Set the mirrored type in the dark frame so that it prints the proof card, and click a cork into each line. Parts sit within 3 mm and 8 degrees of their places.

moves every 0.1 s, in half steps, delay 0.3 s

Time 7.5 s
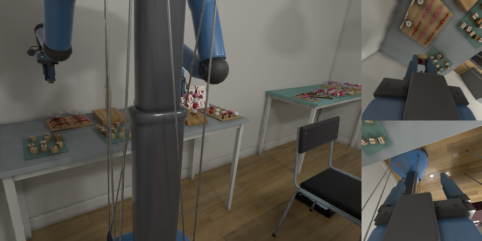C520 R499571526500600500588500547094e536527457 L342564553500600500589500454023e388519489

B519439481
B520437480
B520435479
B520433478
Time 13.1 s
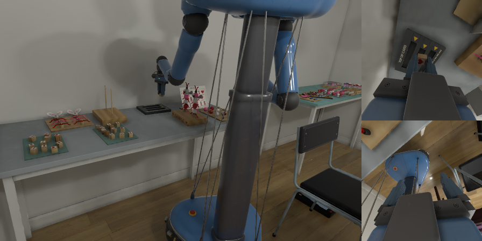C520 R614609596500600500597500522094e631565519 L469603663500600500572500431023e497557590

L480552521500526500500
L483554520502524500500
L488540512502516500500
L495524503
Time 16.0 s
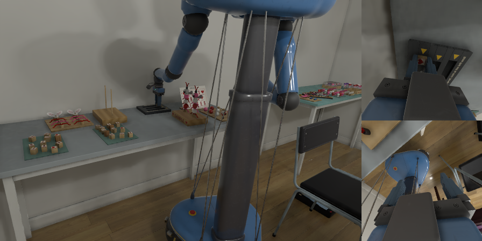C520 R614609596500600500597500522094e631565519 L464624669500600500554500416023e493550597

L500496500
L500484500
L501468496
L495452481500494500500
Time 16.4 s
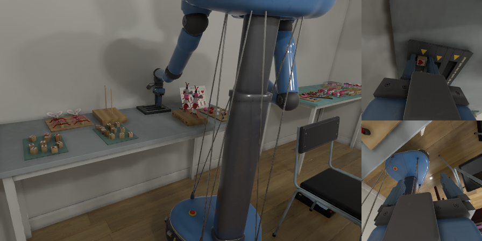C520 R614609596500600500597500522094e631565519 L464624670500600499554500416032e493550597

L488444460500488500500
L477446426500478500500
L468452394500468500500
L466464371500462500500
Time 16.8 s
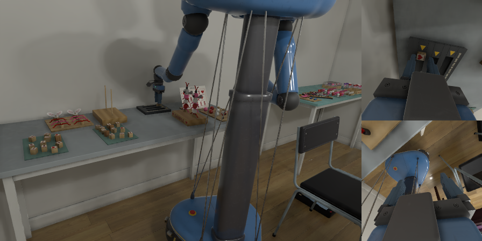C520 R614609596500600500597500522094e631565519 L463616667500600500557500418032e494555592

L463478363502458500500
L459490360504456503500
L457496360505456505500
L457498360505456505500
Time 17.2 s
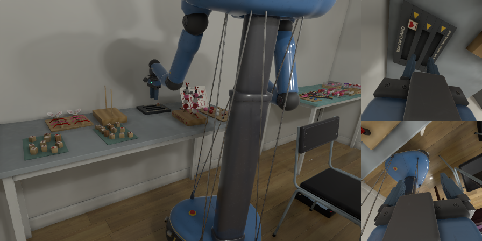C520 R614609596500600500597500522094e631565519 L456606643499600501575501434032e496567572

L456498357505456505500
L456496357505456505500
L458494358503456505500
L458496358499456504500
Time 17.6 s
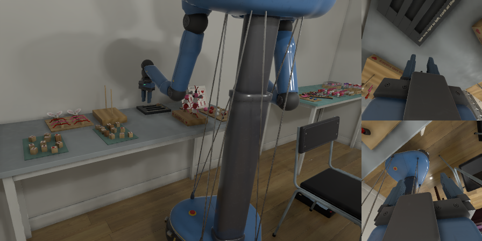C520 R614609596500600500597500522094e631565519 L447605612495600506593506463032e502574551

L458498358497458504500
L459506360498458500500
L465516365497460495500
L470526380495466493500
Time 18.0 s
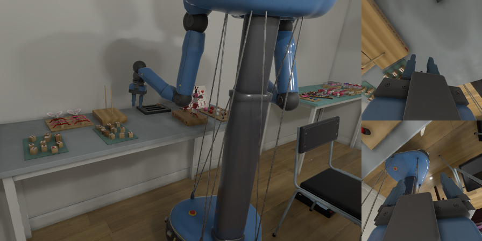C520 R614609596500600500597500522094e631565519 L438604580490599506599510495032e509576541

L477534401494472489500
L485542427496478489500
L492544450497484491500
L498536471497490493500
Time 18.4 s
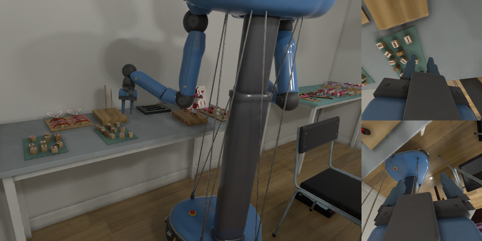C520 R614609596500600500597500522094e631565519 L431608552493600502597506523032e508576539

L502526488
L501514496
L500504500500500500500
L500500500
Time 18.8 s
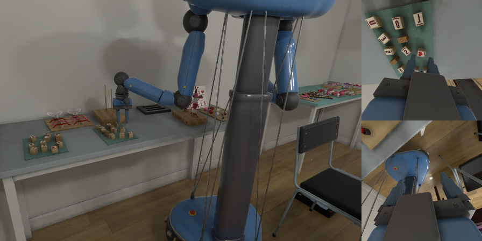C520 R614609596500600500597500522094e631565519 L429616543500600500595500533032e507576538

hold
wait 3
L500514500500498500500
L498530500
L498532502
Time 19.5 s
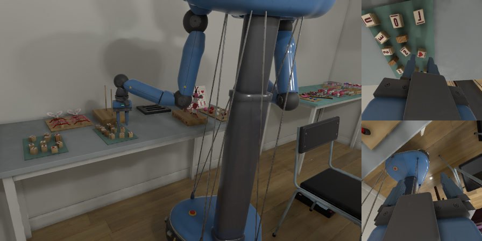C520 R614609596500600500597500522094e631565519 L429618543500600500594500533032e507576538

L500526500
L500516500
hold
hold
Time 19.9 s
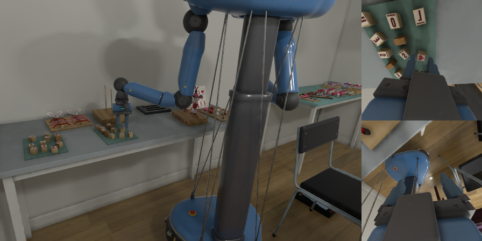C520 R614609596500600500597500522094e631565519 L429624543500600500594500534032e508576538

hold
L500500500500500500486
hold
hold
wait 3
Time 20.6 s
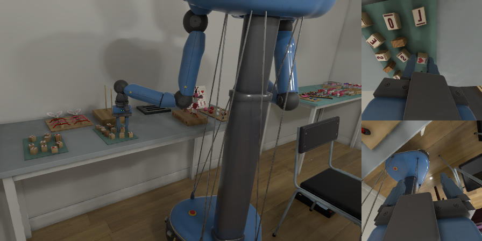C520 R614609596500600500597500522094e631565519 L429625543500600500594500534032e508576538

L500492500
L500478500500500500494
L503460507500502500500
L507444521500506502500
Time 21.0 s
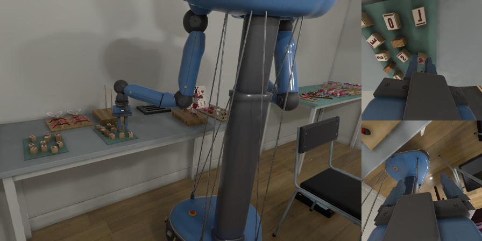C520 R614609596500600500597500522094e631565519 L429624543500600500594500534023e508576538

L513440547501516506500
L524446579503526509500
L532456606502534510500
L535468623505540509500
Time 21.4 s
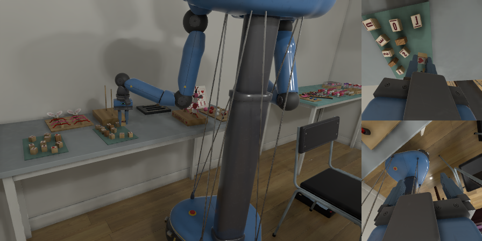C520 R614609596500600500597500522094e631565519 L430613548497600500596503528023e508576539

L538480633505544507500
L541488636504546503500
L544494634502546500500
L543496636500546498500
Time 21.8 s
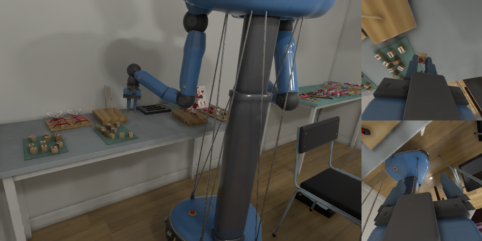C520 R614609596500600500597500522094e631565519 L438606575491599504600510499023e511576540

L541498636500544498500
L541496638498544498500
L543496636497544495500
L544498634495544495500
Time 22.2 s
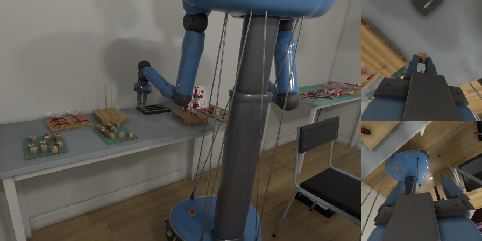C520 R614609596500600500597500522094e631565519 L447604605492600506593509465023e505575549

L543502626493544495500
L541508614493542495500
L537516601495536495500
L531526588496530497500
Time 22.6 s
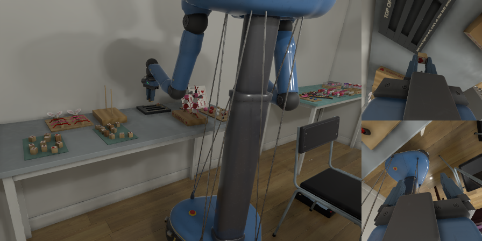C520 R614609596500600500597500522094e631565519 L457604634497600503576504435023e498569567

L523534570500526498500
L516540551502518500500
L509538532502510500500
L504530515
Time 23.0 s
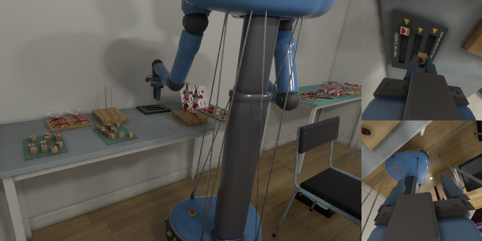C520 R614609596500600500597500522094e631565519 L464610654500600499558499419023e497562582

L499518506500502500500
hold
hold
L500500498
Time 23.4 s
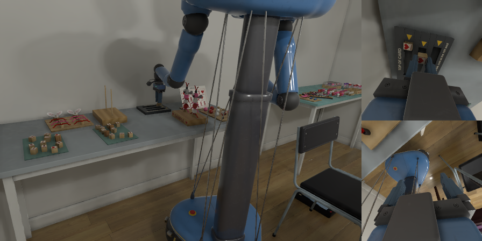C520 R614609596500600500597500522094e631565519 L466616658500600500554500416023e497560585

hold
hold
hold
hold
L498502500
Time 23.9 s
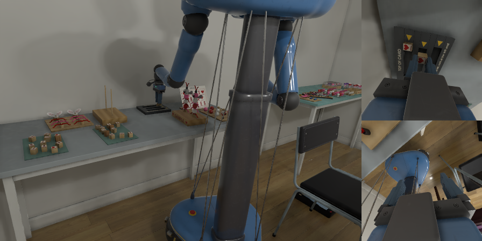C520 R614609596500600500597500522094e631565519 L465616658500600500554500416023e497560585

L498506498
L498508498
L500510498
L500516500
L502522500
L502520500
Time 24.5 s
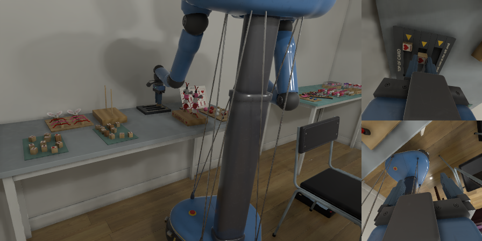C520 R614609596500600500597500522094e631565519 L465618658500600500554500416023e497561585

L504518503
L504512503
L506506503
hold
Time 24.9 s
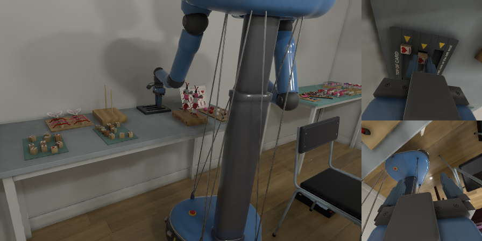C520 R614609596500600500597500522094e631565519 L465622658500600500554500416023e497560585

hold
hold
L500500500500500500510
L500500500500500500509
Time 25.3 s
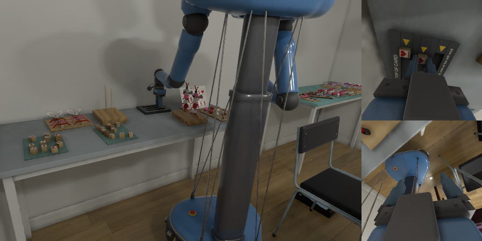C520 R614609596500600500597500522094e631565519 L466624659500600500554500416023e497560585

hold
hold
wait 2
L500492500
L500478500
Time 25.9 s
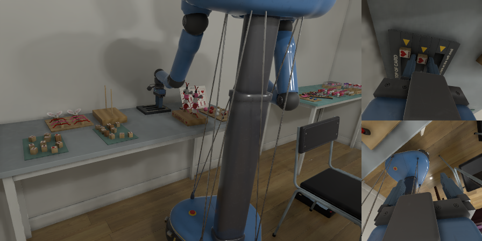C520 R614609596500600500597500522094e631565519 L466624659500600500554500416032e497560585

L496460489500496500500
L486442472500488500500
L472436445500474500500
L459442413500460500500
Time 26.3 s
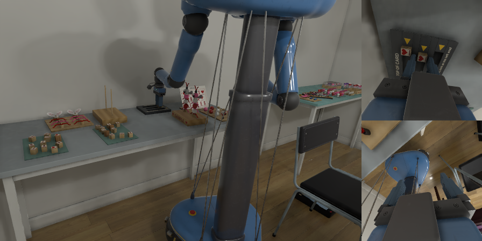C520 R614609596500600500597500522094e631565519 L466619658500600500555500417032e497561584

L446452390504450501500
L438464379510444504500
L433472374511440506500
L431478372511438508500
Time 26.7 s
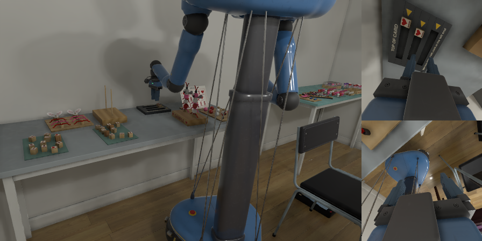C520 R614609596500600500597500522094e631565519 L457606640499600502576502435032e497567572

L431482374511436508500
L431482374509436506500
L434482380507442505500
L442484394505448505500
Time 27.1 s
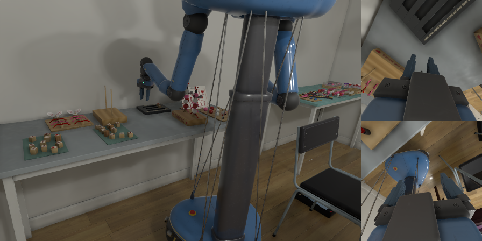C520 R614609596500600500597500522094e631565519 L443601612491599510597511478032e500573554

L456488420503458505500
L472492449502472502500
L484496471500486502500
hold
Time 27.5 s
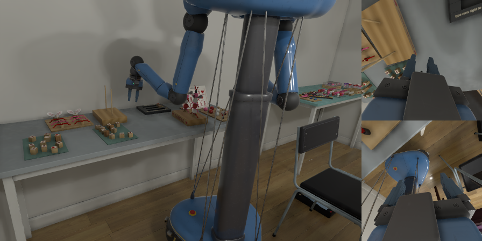C520 R614609596500600500597500522094e631565519 L430597589484598510598514517032e501574547

hold
hold
B500502501
B498507503
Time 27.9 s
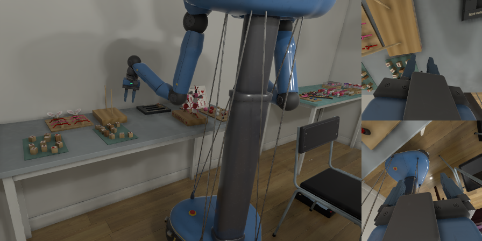C520 R614609596500600500597500522094e631565519 L428596586483598509596515523032e501575546

B496515505
L496502497 B493524508
B491531511
B490536513
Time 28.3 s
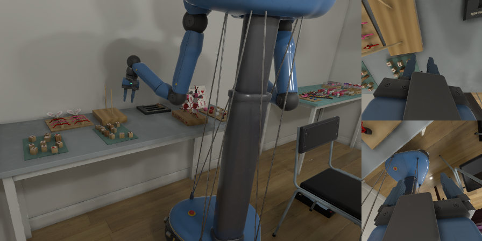C520 R611609595499600500597501523094e629565518 L426596584482598509596515524032e498575544

B489540514
B488543515
B488544515
B488543516
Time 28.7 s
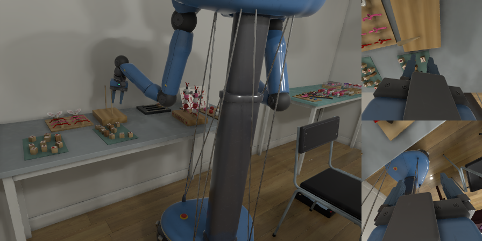C520 R593609588500600500596500527094e615565512 L409596569482598508595515527032e483575533

B488541515
B489538514
B491534512
B493527510
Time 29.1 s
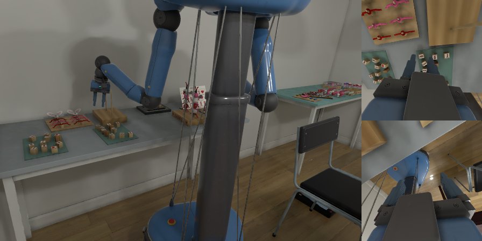C520 R573609579500600500595500532094e598565504 L389597551482598508594515532032e466575519

B494521507
B496513505
B499505502
hold
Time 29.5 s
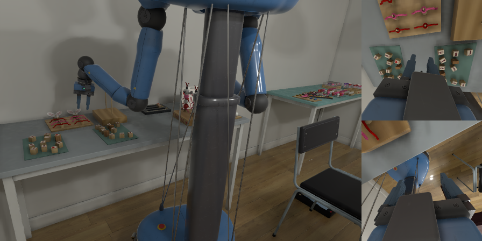C520 R559609572500600500594500535094e587565499 L377597539482598507593514535032e454575509

hold
hold
hold
hold
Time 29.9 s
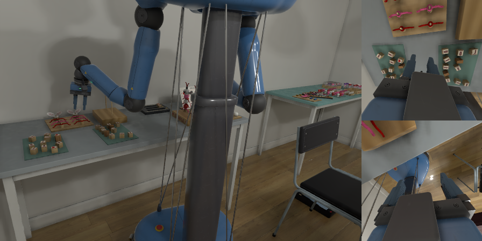C520 R559609572500600500594500535094e586565498 L376596538482598507592515535032e453575508

hold
hold
hold
L489500492500492498500
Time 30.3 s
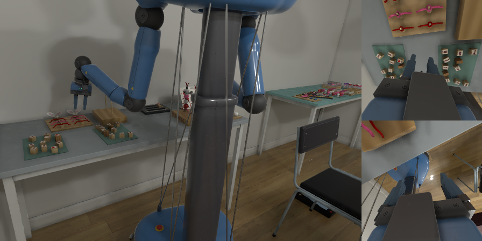C520 R558609572500600500594500535094e586565498 L376597538482598507592515535032e453575508

L473504478501484496500
L450510458501470494500
L428514440500454490500
L412516426501442484500
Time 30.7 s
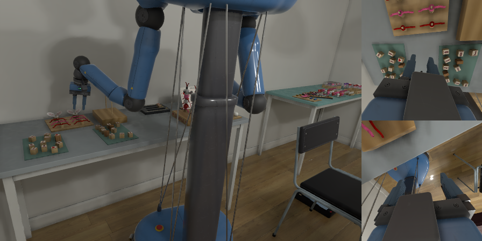C520 R559609572500600500594500535094e586565498 L373597536483598506590513541032e451574508

L404518416501434480500
L405522420499436482500
L412526428498442488500
L423532437499448494500
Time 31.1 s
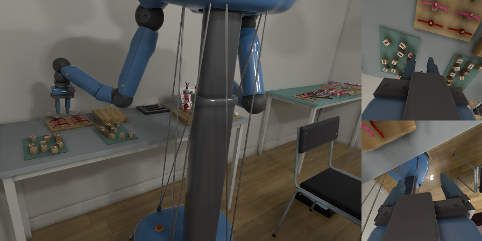C520 R558609572500600500594500535094e586565498 L355601520494600502566503575032e433568507

L431540447500456498500
L448546459500468502500
L464548474498478502500
L480540487498488502500
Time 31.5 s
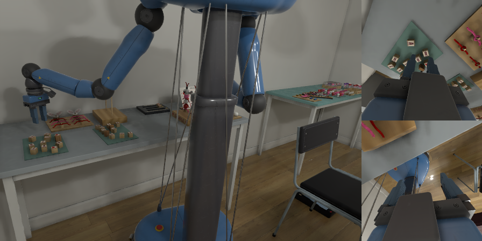C520 R558609572500600500594500535094e586565498 L337608505501600501531499595032e416559503

L493526495500494502500
L500512500
hold
hold
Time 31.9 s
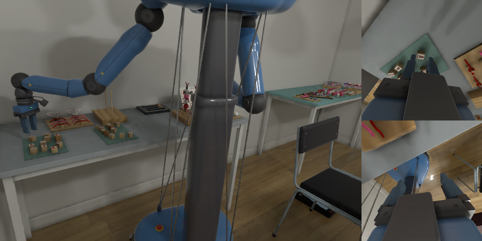C520 R558609572500600500594500535094e586565498 L332617501500600500520500598032e411555501

L500500500
hold
hold
hold
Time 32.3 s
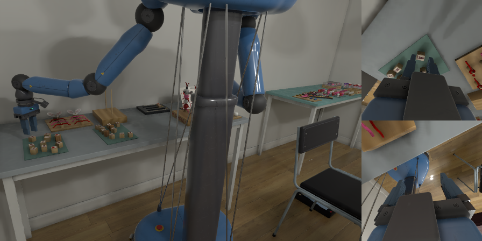C520 R558609572500600500594500535094e586565498 L332618501500600500520500598032e412555501

L498508500
L498520498
L498526498
L500526498500502500500
L500522500
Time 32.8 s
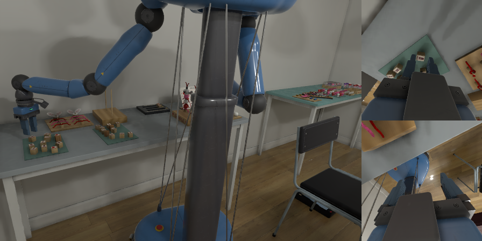C520 R558609572500600500594500535094e586565498 L331619501500600500520500598032e411555501

L500514500
L500506500
hold
hold
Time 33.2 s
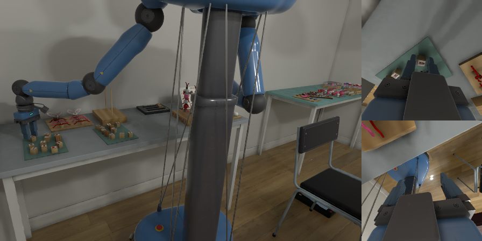C520 R558609572500600500594500535094e586565498 L331624501500600500521500598032e410554501

hold
L500500500500500500486
hold
hold
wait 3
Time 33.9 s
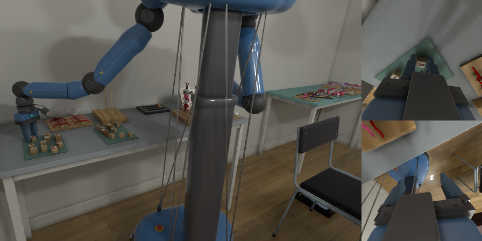C520 R558609572500600500594500535094e586565498 L331625501500600500521500598032e410554501

hold
L500498500500500500494
L500492500
L500478500
L508460503500498500500
L520440511500496500500
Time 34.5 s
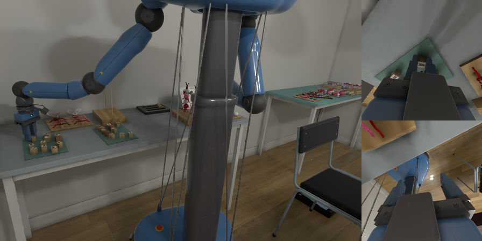C520 R558609572500600500594500535094e586565498 L331625501500600500521500598023e410554501

L544432527500492500500
L572436546500486500500
L593446563500482502500
L606458575501480506500
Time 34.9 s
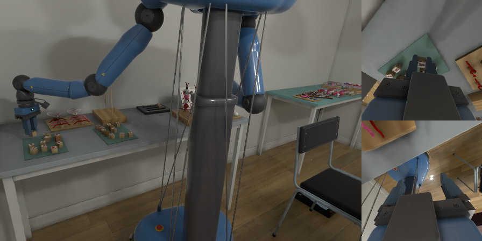C520 R558609572500600500594500535094e586565498 L334614503499600500519500598023e416559502

L608470584504478511500
L608476588508478515500
L600480585510480516500
L589484575511484510500
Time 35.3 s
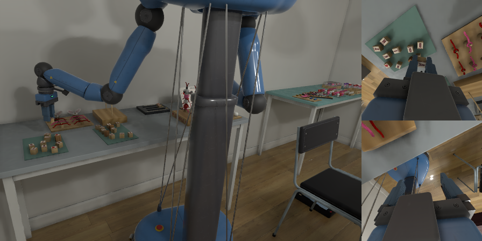C520 R558609572500600500594500535094e586565498 L355603517494600500505500600023e437570507

L568488557509488506500
L542494539506492503500
L523498522504496501500
hold
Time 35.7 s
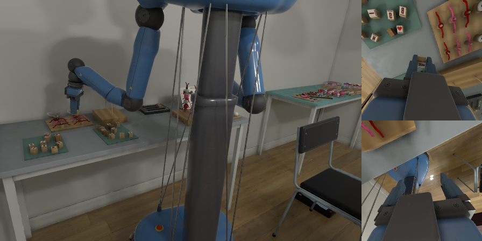C520 R559609572500600500594500535094e586565498 L376599535484599505491493599023e455575507

hold
hold
B501496495
B502484482
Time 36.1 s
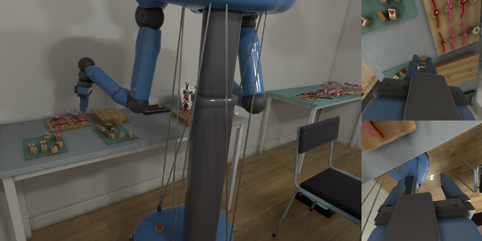C520 R558609572500600500594500535094e586565498 L380598539483598507488491599023e457575507

B503471467
L509494506 B503465460
B503468465
B502481480
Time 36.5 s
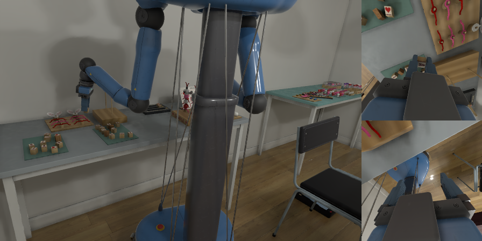C520 R564608572501600500595499531094e591565498 L384599545484598508492490599023e463575514

hold
hold
hold
hold
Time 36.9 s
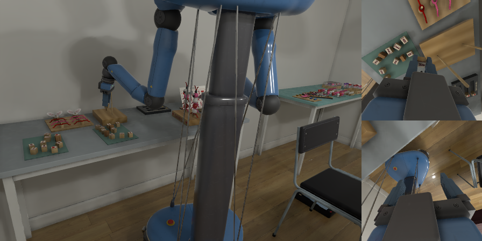C520 R584610575499600500597502523094e600565498 L403597564482598508501492600023e473575522

hold
hold
hold
hold
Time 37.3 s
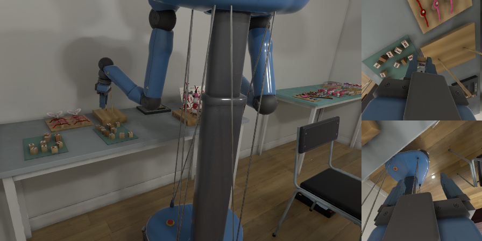C520 R579609573500600500597500523094e598565497 L398599562485598509500491600023e471575521

hold
L498502502 B500500500
L512498512500498500500
L528496527502494500500
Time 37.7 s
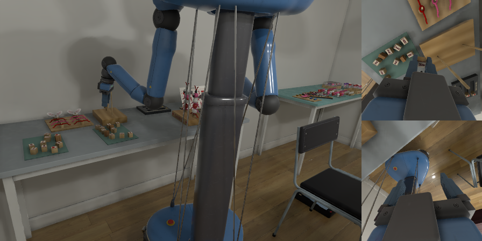C520 R581609574500600500597500523094e599565497 L400598563484598509501491600023e472575522

L547498550505490497500
L562502572507488495500
L574504595507484491500
L582506612508480489500
